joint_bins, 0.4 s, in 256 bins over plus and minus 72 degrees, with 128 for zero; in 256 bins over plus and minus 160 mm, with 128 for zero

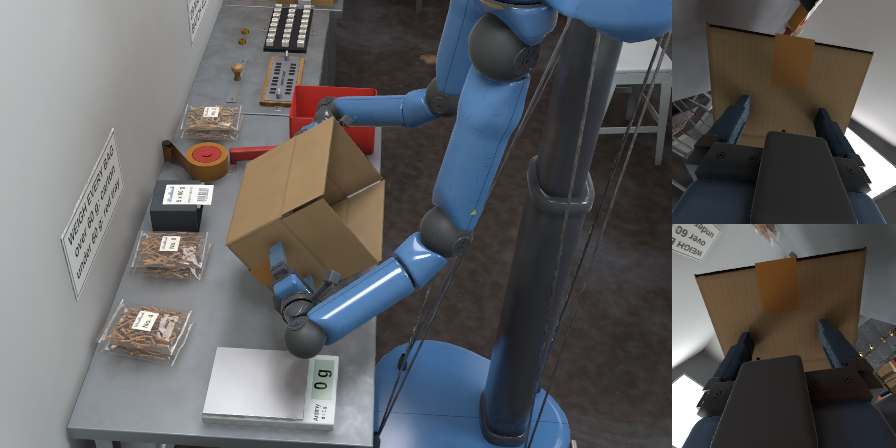R joints 23 0 73 79 -99 13, 423 -128 970, 20 97 -13, -55 0 -84, 94. L joints 32 4 67 76 -107 11, 425 188 968, 20 -97 -14, 55 0 83, 94. Torso joints 829. Base. Camera 290 1410 2112, 3 -77 -64, -100 -6 2

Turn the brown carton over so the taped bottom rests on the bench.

123 132 120 116 126 184 255 129 135 115 112 123 178 255 128 128 128 128
